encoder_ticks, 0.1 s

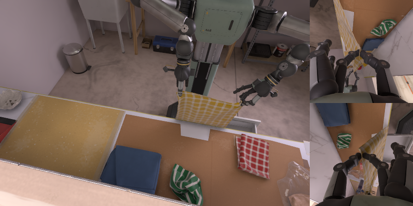R joints 126 35 -116 111 -66 8 -14, 574 -150 1231, 32 7 -94, -95 3 -32, 0, tips 0 -7 146, 23 77 145, 0 10 148, -23 86 142. L joints 99 59 -88 113 -61 10 -26, 566 162 1221, 29 -49 -82, 96 15 24, 0, tips 0 4 143, 23 -77 145, 0 -7 148, -23 -78 145. Torso joints 892. Base. Camera 1230 -143 1979, -59 -13 -79, -22 98 1
3476,2449,731,3311,1295,2140,1888,0,0,-7,146,23,77,145,0,10,148,-23,86,142,3173,2719,1044,3335,1349,2158,1756,0,0,4,143,23,-77,145,0,-7,148,-23,-78,145,892,0,0,2048

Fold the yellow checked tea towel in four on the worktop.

3455,2420,718,3241,1305,2150,1848,0,0,20,130,23,77,145,0,-29,122,-23,87,141,3167,2679,1032,3266,1348,2164,1724,0,0,-17,131,23,-78,145,0,32,121,-23,-78,144,892,0,0,2048
